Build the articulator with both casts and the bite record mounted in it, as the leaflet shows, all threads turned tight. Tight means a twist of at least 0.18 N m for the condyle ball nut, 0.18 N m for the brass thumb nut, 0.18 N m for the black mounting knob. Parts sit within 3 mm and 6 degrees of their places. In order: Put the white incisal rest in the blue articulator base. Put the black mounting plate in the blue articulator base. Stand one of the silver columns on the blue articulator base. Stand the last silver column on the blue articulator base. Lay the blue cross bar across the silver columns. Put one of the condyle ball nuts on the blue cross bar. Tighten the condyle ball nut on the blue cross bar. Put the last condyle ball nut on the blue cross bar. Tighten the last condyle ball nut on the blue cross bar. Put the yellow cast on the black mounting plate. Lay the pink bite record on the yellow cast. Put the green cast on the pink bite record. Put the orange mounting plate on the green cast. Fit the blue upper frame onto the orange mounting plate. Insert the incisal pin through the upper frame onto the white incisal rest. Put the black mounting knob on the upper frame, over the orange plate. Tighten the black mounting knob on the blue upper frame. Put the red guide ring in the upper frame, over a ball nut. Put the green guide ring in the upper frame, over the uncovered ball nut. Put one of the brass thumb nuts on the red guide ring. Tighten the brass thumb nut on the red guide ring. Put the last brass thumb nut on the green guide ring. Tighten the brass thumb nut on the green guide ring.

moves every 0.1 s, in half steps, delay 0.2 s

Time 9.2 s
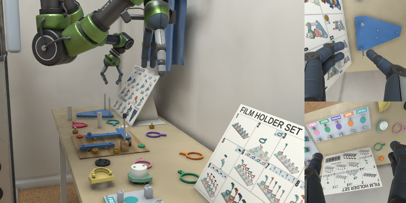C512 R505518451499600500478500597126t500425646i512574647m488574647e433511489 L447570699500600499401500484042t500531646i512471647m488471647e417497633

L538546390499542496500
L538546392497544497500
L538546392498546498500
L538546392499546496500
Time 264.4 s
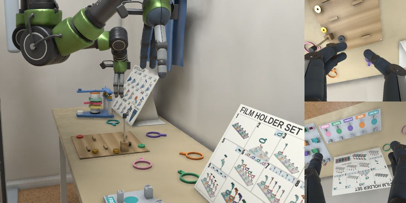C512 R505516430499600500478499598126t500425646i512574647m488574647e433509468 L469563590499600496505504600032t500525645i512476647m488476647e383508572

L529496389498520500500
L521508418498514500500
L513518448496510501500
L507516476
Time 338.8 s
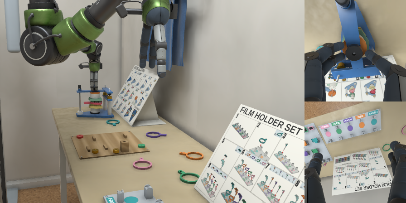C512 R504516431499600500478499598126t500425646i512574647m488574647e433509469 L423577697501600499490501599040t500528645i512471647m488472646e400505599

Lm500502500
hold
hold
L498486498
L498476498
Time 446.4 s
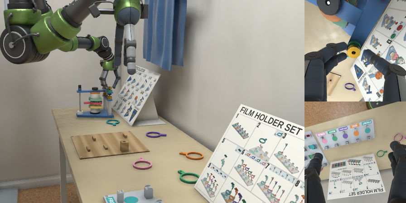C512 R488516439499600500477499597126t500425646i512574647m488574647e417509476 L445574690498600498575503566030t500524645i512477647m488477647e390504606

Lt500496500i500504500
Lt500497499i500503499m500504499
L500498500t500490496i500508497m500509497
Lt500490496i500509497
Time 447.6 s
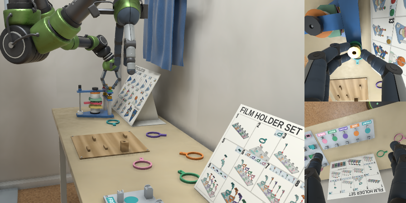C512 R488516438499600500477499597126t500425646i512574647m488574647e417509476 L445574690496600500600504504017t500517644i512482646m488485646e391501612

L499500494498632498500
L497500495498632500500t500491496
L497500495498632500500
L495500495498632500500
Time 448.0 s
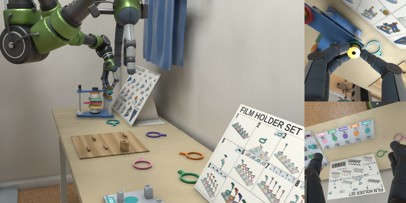C512 R488516439499600500477499597126t500425646i512574647m488574647e417509476 L445574689498600503572503430016t500517644i512482646m488484646e396495624

L495500495498630502500t500489496i500512496m500511496
L495500495498630502500t500487495i500513495m500513495
L495500495498632502500i500514495
L493500495498632502500t500486495
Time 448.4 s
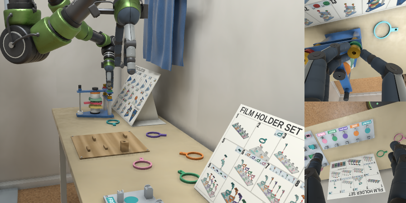C512 R488516439499600500477500597126t500425646i512574647m488574647e417509476 L444574689501600504499504400016t500517644i512482646m488484646e404485634

L493500497499632504500m500513495
L493500497501632504500
L496500499501632504500
L496500499502632502500
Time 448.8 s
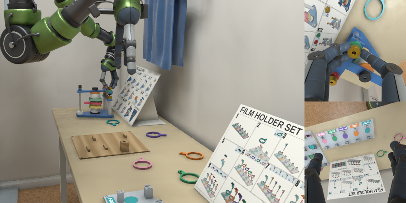C512 R488516439499600500477500597126t500425646i512574647m488574647e417509476 L444574690503600501427503432016t500517644i512483646m488485646e411479637

L496500501502632502500
L496500501502632502500
L496500501503632503500
L498500502502634502500
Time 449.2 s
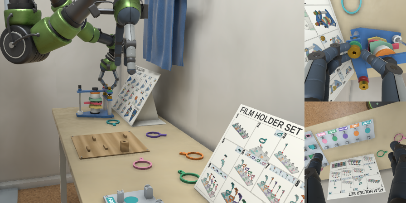C512 R488516439499600500477500597126t500425646i512574647m488574647e416509476 L444574690504600499400504506016t500517644i512483646m488485646e410488626

L498500502504634501500t500487495i500513496m500511496
L500500502504632499500
L500500502504632499500
L500500500504630499500
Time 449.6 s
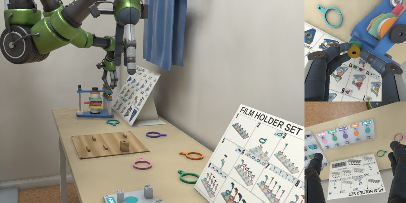C512 R489516438499600500477499597126t500425646i512574647m488574647e416509476 L444574690502600496437504577016t500517644i512483646m488485646e403497615

L500500498504628499500
L500500500503600497500
L500500500503556497500
Lt500488496i500512496
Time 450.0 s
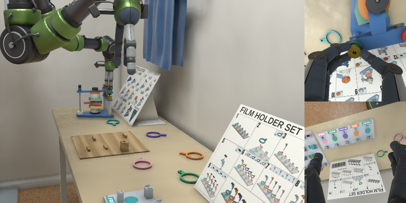C512 R488516439499600500477499597126t500425646i512574647m488574647e417509476 L445574690499600496510504599016t500517644i512483646m488485646e394503606

hold
hold
Lt500489496i500511496m500509497
Lt500495498i500505498m500505498
Lt500501500i500500501m500499500
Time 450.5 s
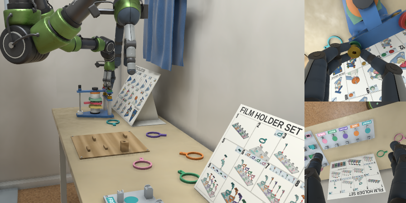C512 R489516438499600500477499597126t500425646i512574647m488574647e417509476 L445574690499600497526503597016t500517644i512483646m488485646e392503605

Lt500502500i500499500m500499500
Lt500503500i500498500m500498500
Lt500504500i500497500m500497500
Lt500505501i500495500m500493500
L498498498i500495500m500493500
Li500497500m500495500
Lt500502500
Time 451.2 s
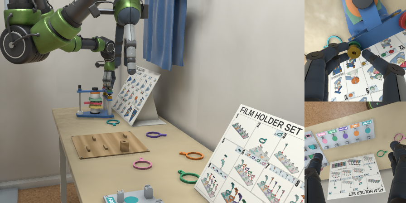C512 R489516439499600500477499597126t500425646i512574647m488574647e417509476 L445575690499600498526503597026t500522644i512478647m488480646e392504605

Lt500501500
L498496500500484500500
L497492503498458500500
L495492503498426500500
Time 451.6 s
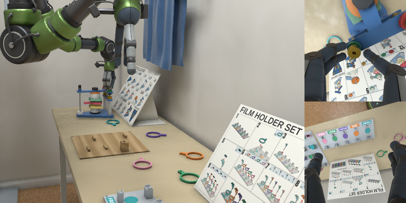C512 R488516439499600500477499597126t500425646i512574647m488574647e417509476 L445574690499600498526503597032t500525645i512476647m488475646e392504605

L494494501498398500500
L494498499500380500500
L496496499502372502500
L496498499502372502500
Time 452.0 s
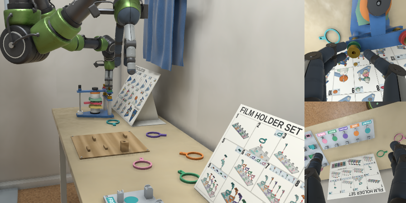C512 R488516439499600500477499597126t500425646i512574647m488574647e417509476 L444574690501600496487504599032t500525645i512476647m488475646e395502607

L495496497500372502500
L495498495498370502500
L494496493498370502500
L496496493498370500500
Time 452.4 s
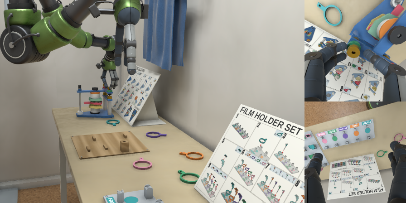C512 R489516439499600500477499597126t500425646i512574647m488574647e417509476 L444574690504600498421504561032t500525645i512476647m488475646e403497615

L496496493498372500500
L498496492498372500500
L498498492498372500500
L501498494498370500500
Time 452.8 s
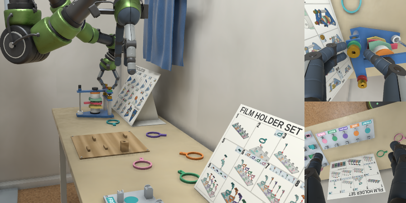C512 R489516439499600500477499597126t500425646i512574647m488574647e417509476 L443574690504600501401504485032t500525645i512476647m488475646e409488626

L503498493498370498500
L503496493498370498500
L503496495500370498500
L503496497500372498500
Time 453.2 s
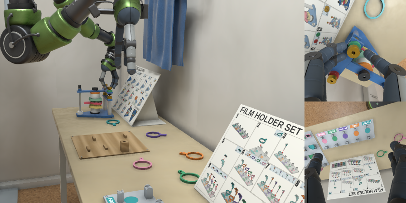C512 R488516439499600500477499597126t500425646i512574647m488574647e416509476 L444574689501600504442504418032t500525645i512476647m488475646e410481635

L503498497500372498500
L504498499501370496500
L506498499501370496500
L504498499502370498500
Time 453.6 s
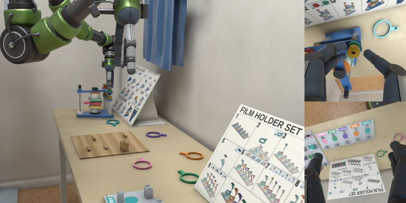C512 R488516439499600500477499597126t500425646i512574647m488574647e416509476 L444574689498600504518504402032t500525645i512476647m488475646e403486633

L504498501502370498500
L502498502502370498500
L501498504502370498500
L499498504502372498500
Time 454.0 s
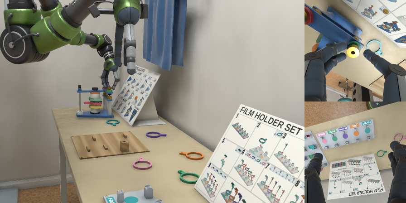C512 R488516439499600500477500597126t500425646i512574647m488574647e417509476 L445574689496600502583505445032t500525645i512476647m488475646e396495623

L497498505504372499500
L497500503504382499500
L498500500504400499500
L498500500503430497500
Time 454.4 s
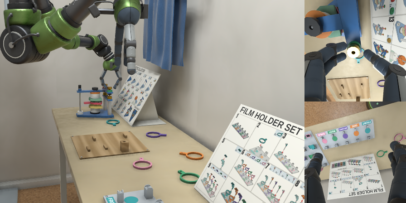C512 R488516439499600500477500597126t500425646i512574647m488574647e417509476 L445574690495600498598505522032t500525645i512476647m488475646e391501612

hold
L498500498502486500500
hold
hold
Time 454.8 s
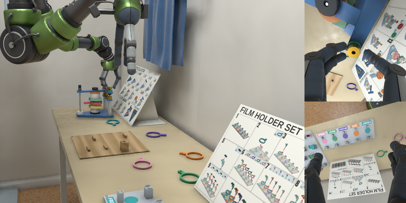C512 R489516439499600500477499597126t500425646i512574647m488574647e417509476 L445574690498600497576503565032t500525645i512476647m488475646e390503607

Li500501500
Lt500496500i500505500m500504500
hold
Lt500496500i500505500m500504500
Lt500496500i500504500m500504500
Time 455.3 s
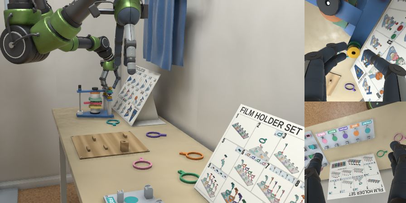C512 R488516439499600500477499597126t500425646i512574647m488574647e417509476 L445574690497600498575503566031t500524645i512477647m488476646e390503606

Lt500496501i500501500m500504501
Lt500499500i500503499m500501500
Lt500492497i500509497m500506498
hold
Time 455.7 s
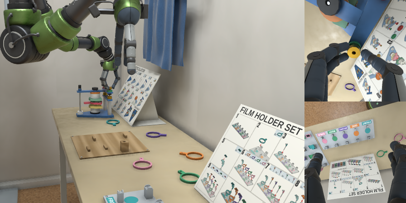C512 R488516439499600500477499597126t500425646i512574647m488574647e417509476 L445574690497600498575504566021t500519645i512480647m488481647e390503606

L500500500500528500500i500507498
L502502498500568500500i500508497
L503502497500604500500t500493497m500505498
L503502495500622498500t500490497i500511497m500508498
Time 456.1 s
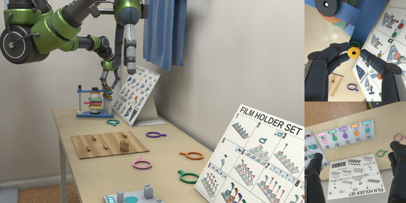C512 R488516439499600500477499597126t500425646i512574647m488574647e417509476 L445574690497600498581504558018t500517644i512482646m488483646e390503607

L503500495500630498500t500488495i500513496m500509497
L501500496500632498500t500485494i500516495m500512496
L499500494500632498500
L497500495498632498500t500487495
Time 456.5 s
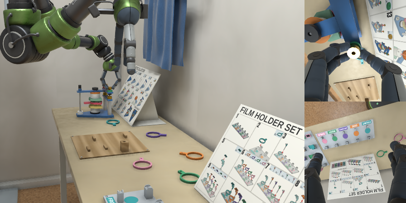C512 R488516439499600500477499597126t500425646i512574647m488574647e417509476 L445574690496600501599504488016t500516644i512482646m488483646e392500614

L497500495498632500500i500515495
L497500495498630500500
L495500495498630500500t500488495i500514495m500511496
L495500495498632500500t500489496m500510497
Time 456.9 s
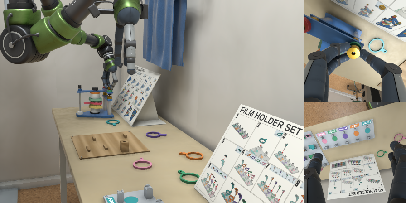C512 R488516439499600500477499597126t500425646i512574647m488574647e417509476 L445574689498600504559504420016t500516644i512482646m488483646e397493626

L495500495498632502500
L495500497498632502500
L493500497499632504500
L493500497500632502500
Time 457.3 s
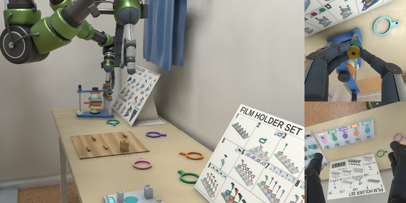C512 R488516439499600500477500597126t500425646i512574647m488574647e417509476 L444575689502600504483504402016t500516644i512483646m488483646e406483635

L494500499500632502500
L494500499500632502500
L496500499503632503500
L496500501503632503500
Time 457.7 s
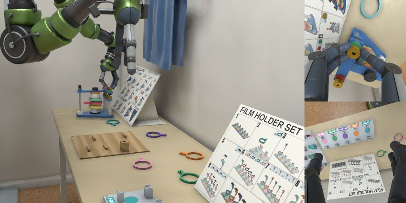C512 R489516439499600500477500597126t500425646i512574647m488574647e417509476 L444575689505600501417504445016t500516644i512483646m488483646e411481634

L496500501502632502500t500489496i500512496m500509497
L497500503502632502500
L498500502504632501500t500490496m500508497
L498500502504632501500
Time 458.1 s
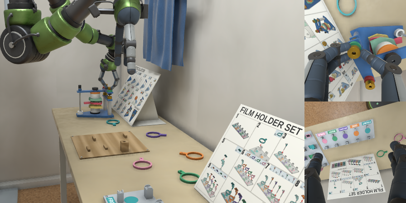C512 R488516439499600500477500597126t500425646i512574647m488574647e416509476 L444574690504600497403505522016t500516644i512483646m488483646e409490624

L500500502504632499500
L500500502504632499500
L500500502504632499500t500488496i500512496
L502500500504630499500
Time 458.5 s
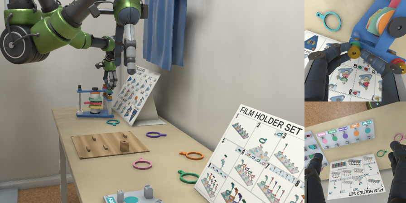C512 R488516439499600500477499597126t500425646i512574647m488574647e417509476 L444575690502600495449505586016t500517644i512483646m488484645e401498613

L502500500503608497500
L500500500503566497500
hold
hold
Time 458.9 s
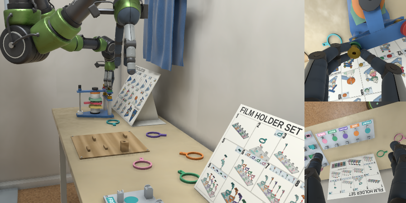C512 R488516439499600500477499597126t500425646i512574647m488574647e417509476 L445575690498600495520505598016t500517644i512483646m488484645e393503606

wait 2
Lt500494498i500507498m500504499
Lt500499500i500501500m500501500
Lt500501500i500499500m500499500
Lt500503500i500498500m500498500
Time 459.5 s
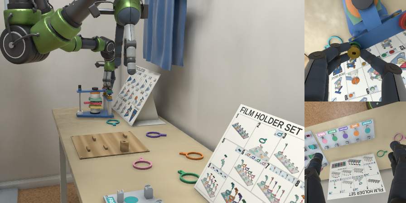C512 R488516438499600500477499597126t500425646i512574647m488574647e417509476 L445574690499600497526504597018t500517645i512482647m488483646e392503605

L498500498t500504500i500497500m500496500
Lt500505500i500495500m500495500
Lt500505500i500495499m500494500
Lt500504501i500497500m500497501
hold
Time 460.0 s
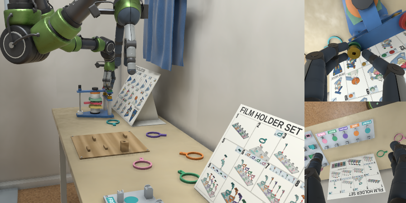C512 R489516439499600500477499597126t500425646i512574647m488574647e417509476 L445575690499600497526504597027t500522645i512478647m488478646e392503605

hold
L498496500500488500500
L498494502500464500500
L498492502500432500500m500499500
L496494501500402500500
